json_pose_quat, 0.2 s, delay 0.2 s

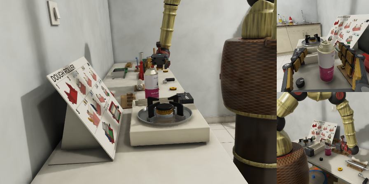R 491 184 174, -20 97 -11, 98 20 0, 92. Base. Camera 58 1249 371, 43 -86 -27, -90 -43 -7
{"arm": {"position": [0.491, 0.184, 0.174], "rotation": [0.516, -0.472, -0.577, -0.422], "gripper": 0.092}, "base": [0.000, 0.000, 0.000]}

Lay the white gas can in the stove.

{"arm": {"position": [0.481, 0.153, 0.108], "rotation": [0.505, -0.501, -0.501, -0.492]}}
